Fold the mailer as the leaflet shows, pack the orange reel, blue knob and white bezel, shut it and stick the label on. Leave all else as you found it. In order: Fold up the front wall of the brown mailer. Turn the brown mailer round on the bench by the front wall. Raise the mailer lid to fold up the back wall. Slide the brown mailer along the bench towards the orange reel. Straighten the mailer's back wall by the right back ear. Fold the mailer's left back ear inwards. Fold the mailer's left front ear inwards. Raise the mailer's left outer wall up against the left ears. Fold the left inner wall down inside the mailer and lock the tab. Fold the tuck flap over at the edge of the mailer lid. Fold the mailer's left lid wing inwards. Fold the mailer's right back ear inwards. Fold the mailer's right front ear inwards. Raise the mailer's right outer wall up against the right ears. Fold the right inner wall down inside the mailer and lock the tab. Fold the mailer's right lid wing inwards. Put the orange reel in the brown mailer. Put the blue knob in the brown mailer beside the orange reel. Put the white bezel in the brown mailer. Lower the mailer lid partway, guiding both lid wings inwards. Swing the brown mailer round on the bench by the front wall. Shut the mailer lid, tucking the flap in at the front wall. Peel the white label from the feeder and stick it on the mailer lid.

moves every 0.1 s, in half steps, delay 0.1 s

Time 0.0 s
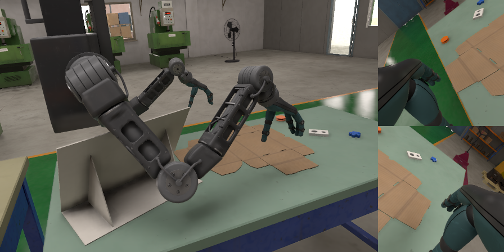C520 R565584455500600501593500537096t515488623i521606624m504606625r487607622e484588401 L506589584501600500407501462096t515512623i521394624m504394625r487393622e411595572

hold
R500496500 L500496500
R500488500e500488500 L500488500e500488500
R500476500e500474500 L500476500e498474499
R500464500e498462499 L500464500e498462499
R500454500e502456501 L500456500e502456501
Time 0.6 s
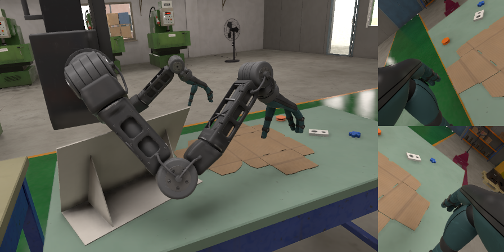C520 R565581455499600501593500537096t515488623i521606624m504606625r487607622e484585401 L506587584501600500407501462096t515512623i521394624m504394625r487393622e411592573

R500446500e506452502 L500446500e506454502
R502446501e506454502 L502446501e506454502
R500454500e502456501 L502452501e502456501
R500460500e500458500 L500460500e500458500
R498462499e498460499 L498462499e497460500
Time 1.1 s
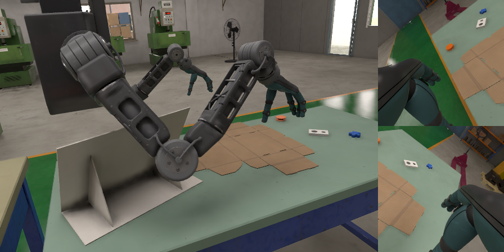C520 R565568455500600501593500537096t515488623i521606624m504606625r487607622e485573402 L507573584501600500407501462096t515512623i521394624m504394625r487393622e412581573

R500460500e500460500 L498460499e498460499
R500458500e500458500 L500458500e500458500
R500458500e500458500 L500458500e500458500
R500460500e498460499 L500462500e498458499
R500458500e500458500 L500458500e500458500
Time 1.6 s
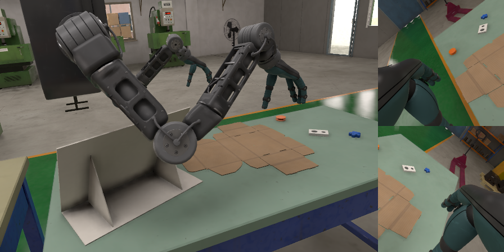C520 R565557455500600501593500537096t515488623i521606624m504606625r487607622e485562402 L506563584501600500407501462096t515512623i521394624m504394625r487393622e412570573

R500460500e500458500 L500460500e500458500
R500460500e500458500 L502458501e500458500
R500460500e500458500 L500460500e500458500
R500458500e500458500 L500458500e500458500
R500462500e497460500 L500462500e498460499
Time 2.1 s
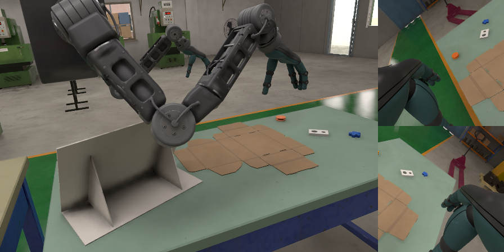C520 R565546455499600501593500537096t515488623i521606624m504606625r487607622e485551401 L506552584501600500407501462096t515512623i521394624m504394625r487393622e412558573

R500470500e494462498 L500470500e492462497
R500482500e494474498 L500482500e494474498
hold
hold
hold
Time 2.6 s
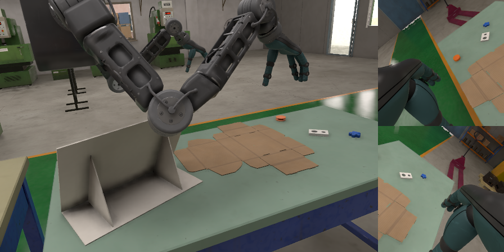C520 R565540455499600501593500537096t515488623i521606624m504606625r487607622e484543401 L506545584501600500407501463096t515512623i521394624m504394625r487393622e411551572

hold
hold
B501500501
B507500503
B516500508
B527500513
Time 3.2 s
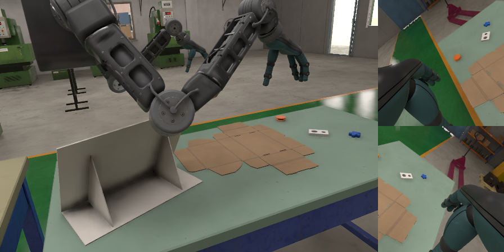C520 R566540456499600501593500537096t515488623i521606624m504606625r487607622e485543402 L507546585500600500408500462096t515512623i521394624m504394625r487393622e411551573

B537499518
B547498522
B554498526
B560496529
B564494531
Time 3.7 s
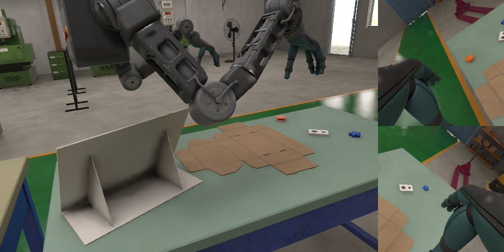C520 R589539477500600501590500544096t515488623i521606624m504606625r487607622e509543415 L520545602501600500411501455096t515512623i521394624m504394625r487393622e424551581

B568493533
B569492534
B568490533
B566488532
B562487531
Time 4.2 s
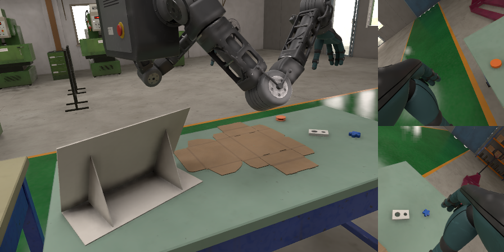C520 R619539507499600501584500554096t515488623i521606624m504606625r487607622e550543439 L537545623501600500416501445096t515512623i521394624m504394625r487393622e446551593

B557487528
B550487525
B542488521
B532490517
B523493512
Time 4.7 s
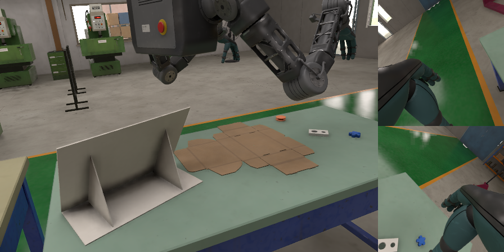C520 R647539535499600500578500563096t515488623i521606624m504606625r487607622e583543459 L553545642501600500422501437096t515512623i521394624m504394625r487393622e464551602

B513496507
hold
hold
hold
hold
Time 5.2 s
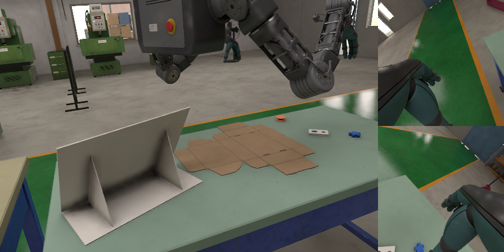C520 R651540540499600500577500564096t515488623i521606624m504606625r487607622e591543464 L555545645500600500424500435096t515512623i521394624m504394625r487393622e468551604

hold
hold
hold
E495502
E477508
E456517
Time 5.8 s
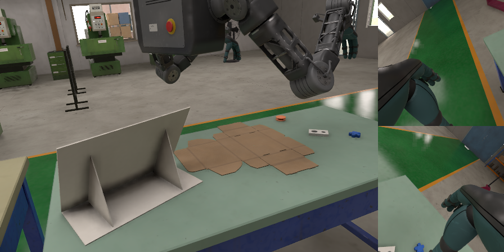C520 R651539540499600501577500564096t515488623i521606624m504606625r487607622e591543464 L555545645500600500424501435096t515512623i521394624m504394625r487393622e468551604

E444521
E453518
hold
hold
hold
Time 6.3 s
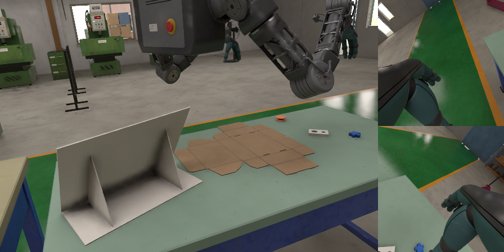C520 R651539540499600501577500564096t515488623i521606624m504606625r487607622e591543464 L555545645500600500424501435096t515512623i521394624m504394625r487393622e468551604

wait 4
Lt500502500i500497499m500499500
Lt500508496i500490495m500494497r500497499
Lt500516491i500484490m500490493r500492495
Lt503520487i500480486m500482487r500482488
Lt500516487m500482486r500481486
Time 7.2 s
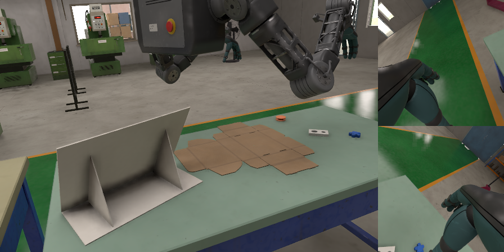C520 R651539540499600501577500564096t515488623i521606624m504606625r487607622e591543464 L555545645500600500424501435096t515520619i521386621m504388622r487390620e468551604

Lt501509492i500491492
Lt498504496i500497496m500494495r500493493
Lt499501498
Li500499499
Rt500498500i500503499m500501500 Lr500499500
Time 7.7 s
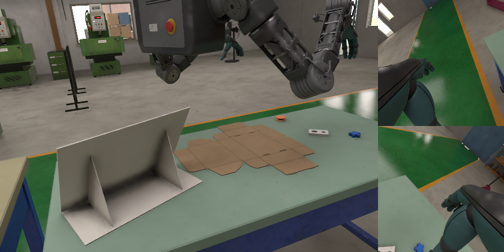C520 R651539540499600501577500564096t515488623i521606624m504606625r487607622e591543464 L555545645500600500424501435096t515536607i521371608m504370608r487370605e468551604

Rt500492496i500510495m500506497r500503499
Rt500484491i500518489m500514491r500509495
Rt503480487i500519487m500516489r500518488
Rt502484487i500517486m500516487r500519486
Rt499491491m500511491
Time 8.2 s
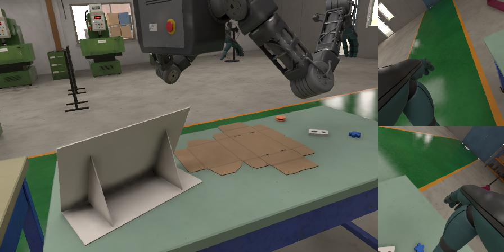C520 R651539540499600501577500564096t516473615i521621617m504619618r487616616e591543464 L555545645500600500424501435096t515536606i521370607m504370608r487369605e468551604

Rt499496496m500507494r500507493
Rt499499499r500503497
Rt500502502i500496503m500498502r500498502 Lt500498503i500504503m500502502r500503502
R486526498501508506500t500509508i500487510m500488510r500489510 L504512470499498504500t500491509i500506505m500511509r500511509
R466560500500518513500t500512509i500487510r500488510 L509528430498496512500t500489509i500506505m500510509
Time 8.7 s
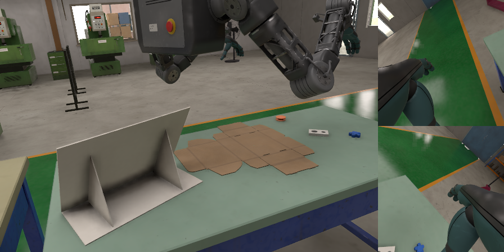C520 R651539540499600501577500564096t516464607i521629608m504630609r487630605e591543464 L555545645500600500424501435096t515536606i521371608m504370608r487370605e468551604

R452584499499526520500t500511508i500487509m500488509r500487509 L510540401498494514500t500494505i500505504m500505504r500505504
R450588497499528520500t500508505i500488508m500488508r500487508 L511542397500494513500t500499500i500505504m500502502r500502502
R450588497499528520500i500488507m500488507r500487506 L509542398498494512500i500505504m500501501r500501501
R449588499499528520500t499503502i500486505m500487504r500488504 L506544399499494510500t500500499i500503502
R449586499500528518500t500504502i500486503m500487502r500489501 L505546400501494508500t500499501
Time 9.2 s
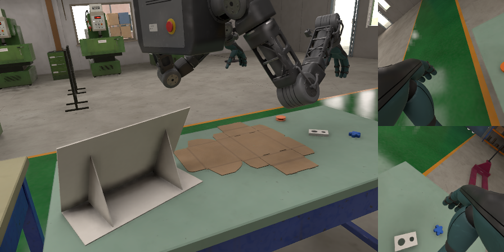C520 R639559539484599502588513546096t516479618i521609623m504610624r487609620e579551463 L557555622490599499427492432096t515528614i521380615m504380617r487379613e470555595

R449586496500528518500t500507504i500490501m500488501r500487500 L502546400502496507500e491510477
R449586496499528517500t500508504i500489500m500488500r500488500 L500546401501496506500e486506486
R450586497499528517500t500512504i500489500m500488500r500487500 L494550404500496503500t500502499i500501501m500501501e485510474
R450588497499526517500t500513503i500489500m500488500r500487500 L494550401500496500500t500503498i500500501m500501500e485514459
R450588495500526516500t500510501i500489500m500488500r500488500e448514493 L492550400500496500500t500499500i500501500
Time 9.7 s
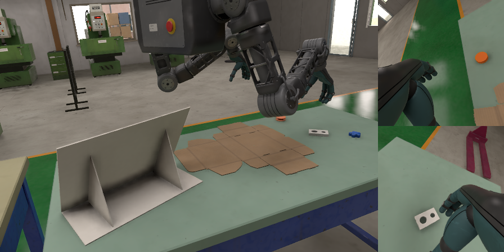C520 R625582539469595508593529522086t515489623i521589626m504590625r487589621e563558462 L557567596484599500431489428096t515527615i521381616m504381618r487380614e467558587

R453588497500526513500t500512500i500489500m500488500r500488500e464506481 L490550403500496500500t500497502i500500499
R456590497500526513500t500510500i500488500m500488500r500488500e469504482 L486552405501496498500t500497502m500499500
R464590496498522512500t500510500i500487500m500488500r500488500e480502483 L484552403501496498500i500499500
R472586500499518510500t500510500i500494500r500495500e492500485 L483554405501496496500
R487574500501512506500t500510500i500494500m500494500r500495500e496500492 L482554407499496494500
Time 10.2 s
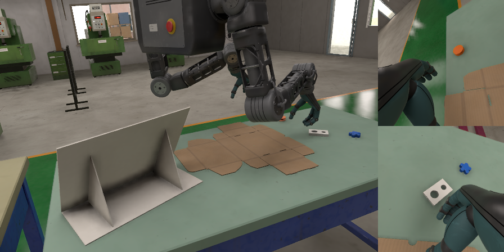C520 R613603538460590515591540502052t515506625i521572626m504573626r487571621e553560459 L555579572485599500434490426096t515525616i521382616m504381618r487380614e462561575

R500560500t500511500m500496500 L479556410499496494500
R502544501t500513500r500498500 L478558411501496493500
R502530501t500513500 L478560411501496493500
R500520500t500506499i500496499m500498499 L479564412501494493500
R500516500t500501500i500500499m500500499 L484568416501492493500
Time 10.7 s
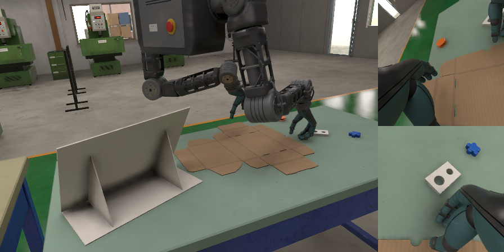C520 R610620538458589518590544496025t515525625i521564626m504564626r487565621e553560458 L549596545491600501437495423096t515525616i521381616m504380618r487380614e455562563

R497514500t500502500i500501500m500503501 L489574426504490495500e505498460
Ri500504501m500505502 L494578435504488498500e520496457
Rm500507503r500504502 L499574457504488501500e522496464
Ri501505502 L500564482502490501500e516498477
Ri501506502m500509504r500505502 L497544497504494498500
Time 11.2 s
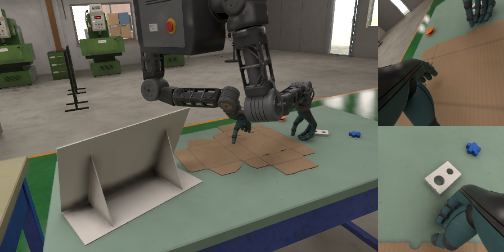C520 R611621538459589518590543495017t515529625i521561624m504560623r488562620e553560459 L547616527494600504444499417096t515525616i521381616m504380618r487380614e457561552

Rr500506502 L496524499508498494500
Ri500508501m500510504 L495514493508500494500
Rm499511504r499507502 L494512492507500495500e509500505
Ri500508502m499512505 L494508492504500498500e509502508
Ri501508502m499512505r499507503 L493510496
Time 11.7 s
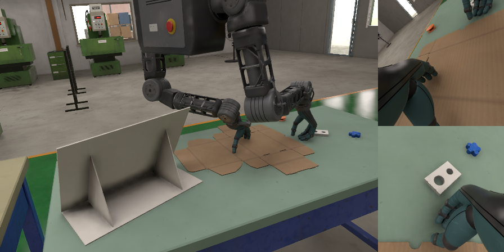C520 R611621538459589517590543495018t515529625i521562625m504561624r488563621e553560459 L547622526498600509447506416096t514525616i521381616m504380618r487380614e459561550

Ri501508502m500513505r500508503 Lt503501500
Rm500514505
Ri501508502 Lt504501499
R485512493m500515505r500508502
R469510487 Lt504501499
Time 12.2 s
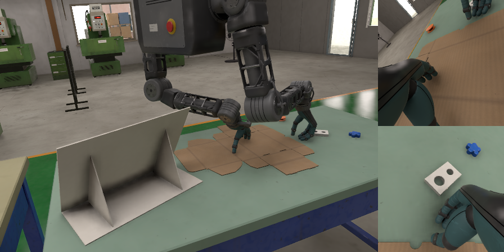C520 R611621539459589517590543495019t515529625i521563625m504561625r488564621e553560459 L547623526497600508446505416096t513525616i521381616m504380618r487380614e460561551

R460512482i500507501m500514504r499507502 Lt504501500
R459516481r499504501 Lt505501500
R465514486488500505500i500501500m499509502r499502501
R473510495472500508500i500499500m499508502r499501500 Lt506501500
R481508505460500511500i500498500m499506502r500499500e547496547
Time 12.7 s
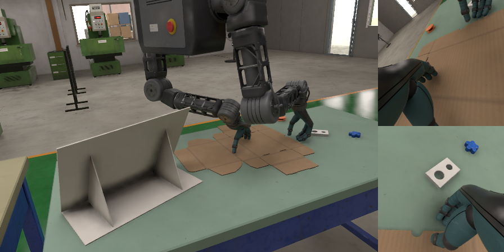C520 R607620537460590518591542495026t515529625i521570626m505568626r487569623e549561456 L547623526497600508446505416096t513525615i521381616m504380618r487380614e459561551

R489504507451500509500i499497500r501496499e568490559
R491502505447498508500i499497499m500502501r501492498e574484567 L493508496
R491502505447494508500m499500500r500491498e568480572 Lt506501500
R486502501449478505500i500499499m500496499r500489497e551480564
R477502499455458501500i500499500m500493498r500488497
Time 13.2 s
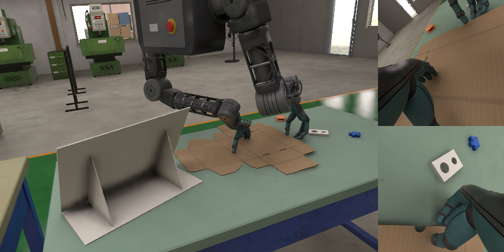C520 R604620538455586477589541479025t515529625i521565625m504573628r488573623e565558471 L547623526497600508446505416096t515526615i521381616m504380618r487380614e459561551

R473502495469440500500m501494498r500488496
R474502491486430501500r500487496e505502473
R476500485497424503500m500495499 Lt505500499
R479498482505424504500m500495499r500498500
R487496484508442509500m500493498r500505502
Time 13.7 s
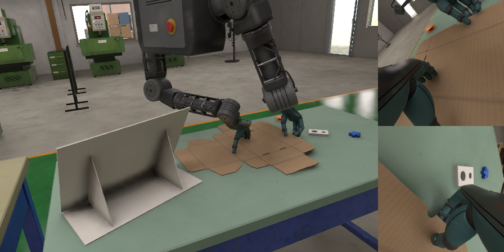C520 R601619536481578441590538520023t515529625i521564625m504569627r487559619e570556471 L547623526497600508446505416096t516525616i521381616m504380618r487380614e459561551

R495496488510466516500r500506502
R501496493512480520500m500493497 L496510499499500502500m500501500
R502496494512484520500r500506502 L496514499495498503500
R502496494510484522500m500492497r500507503 L497518500492498506500
R504494495512486520500i501496499r500509503 L497520500489498509500m500502501
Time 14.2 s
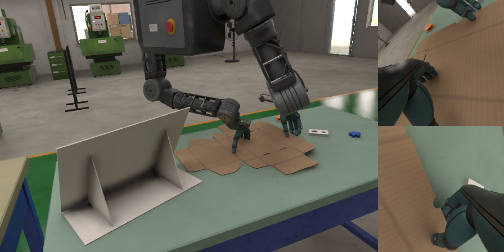C520 R600618534490582444573544552023t515529625i521567626m504567626r488559619e573554459 L547623526496600507446504416096t516525615i521381616m504379616r487380614e459561551

R504494495508490515500i501495499r499510504 L497520500491498508500t504502500m500503502
Ri500493499m501491496r499512504 Lt504502500m501504503
R500498500i500494499r499505501 Lt500499501i501503501m501500501
Ri499495499r500498499 L493518502492500506500t498494503i501504502m501500501
Rr500496499 Lt498491504i500506503m501501501
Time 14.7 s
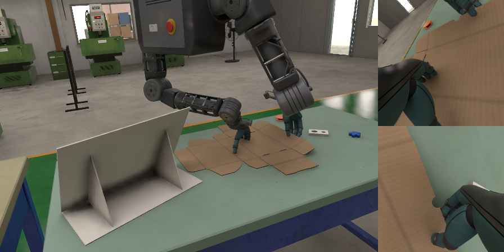C520 R601618534485584448563549560020t515529625i521565626m505563625r487570623e574553456 L547623526494600504447501415096t517526615i520380616m503379615r487380614e460561551

Lt499490504i500507503
R491482495505510504500i500496499m499496499r500498499 Lt499489504i500509504m501503502
R481460492514524509500m499497499
R470454486518534510500 Lt499488505
R463460482521540509500i500497499 Lt500488505i501510505m501504502
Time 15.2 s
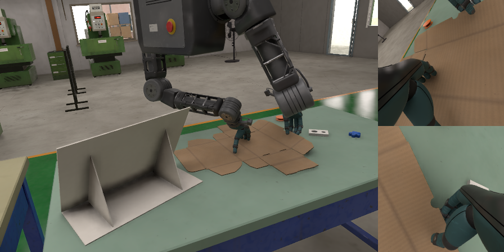C520 R599614533478586453567548557019t515529625i521564625m504563625r487565621e573553453 L547623525494600503447500415096t516523616i520380615m503378614r487380614e459561551

R455470478519540508500m500498499
R451478477519540505500
R445486478516534503500m501499500
R438494477509524502500 Lm501503502
R435506477506516499500i500495499m501500501 Lt500489504i501509504
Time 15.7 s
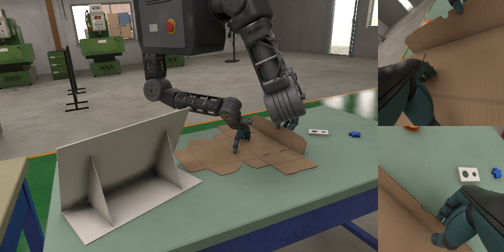C520 R588607529462590479581544540020t515529625i521565625m504562624r487565621e562554441 L547623525494600503447499415096t516522617i520380615m503378614r487380614e459561551

R435520477503512497500 Lt500490504
R439532480502508494500m500499500e464492468
R446542484502504494500i499498499 Lt500491504
R460538485502502494500
R466534487500500497500
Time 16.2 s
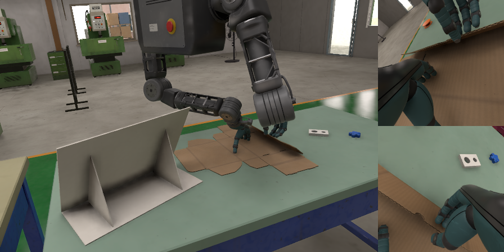C520 R576610525464592486586539534019t515529625i521562625m504564625r487565621e552552433 L547623525494600503447499415096t516522616i520380615m503378614r487380614e459561551

R466534487i500500501m500500501
R466536487496500505500i500501502m500501502
R465534486496500505500i500502502m500502502
Ri501504502
Ri501505502m500504502 Lt501491504
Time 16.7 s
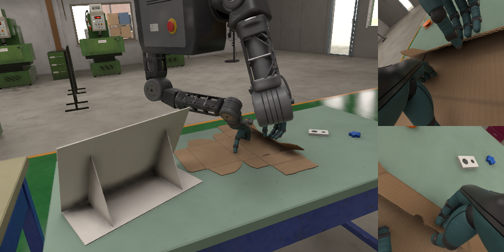C520 R575612525469595490588532534017t515529625i520560624m504561624r487565621e550552431 L547623525494600503448500415096t514523617i519381616m502379614r487380614e459561551

Ri501506503m500504503
hold
R475520489i501507503m499505503 Li502507503
R484504494 Lt501492503
R482510493i501507502 Lm502502501
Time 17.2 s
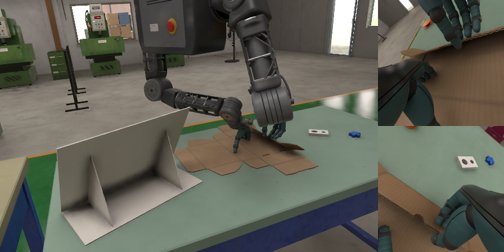C520 R575612524470595490588532534019t515529625i521562625m504563625r487565621e550552430 L547623525494600503448499415096t514523617i519381616m502379614r487380614e459561551

R476526491i501506501 Lt501491504
R472532490 Lt500490504i501508504
R472534490
R472534490m500501502
R471536488i501505501m500501502
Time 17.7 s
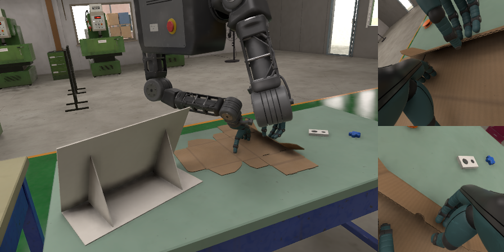C520 R574612524470595489588532534021t515529625i521564625m504565625r487565621e550552430 L547623525494600503447499415096t514522617i519381615m502378614r487380614e459561551

Li502508504
hold
Ri501507502
Rm501503503
Ri501508503
hold
Ri500509502
R475520492i500509502
R485504496m500503503
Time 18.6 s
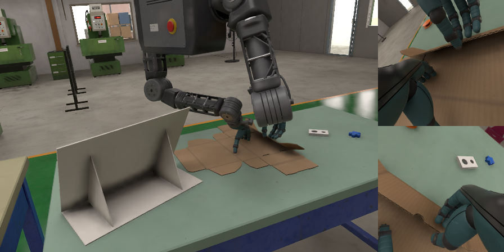C520 R575612524470595490588532534020t515529625i522563625m504564625r487565621e550552430 L547623525494600503447499415096t514522616i519381615m502378614r487380614e459561551

R484508494
R478522492i499496499
R474532491i499494499
R472532490i500494499m500500502
R471532488m500501502 Lt501491504
